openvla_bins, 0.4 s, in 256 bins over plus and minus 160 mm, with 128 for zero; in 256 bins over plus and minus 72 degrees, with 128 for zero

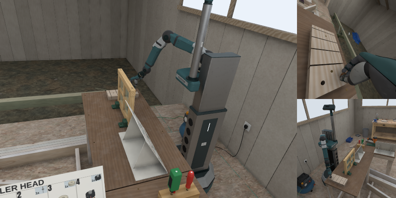R -142 -112 1939, -9 87 49, -88 -31 37, 6, tips 15 39 125, 22 61 126, 4 58 125. Base. Camera 929, 9 -87 -49

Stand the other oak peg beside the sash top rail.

132 88 91 119 134 142 0 128 128 128 128 128 128 128 128 128 128 128 128
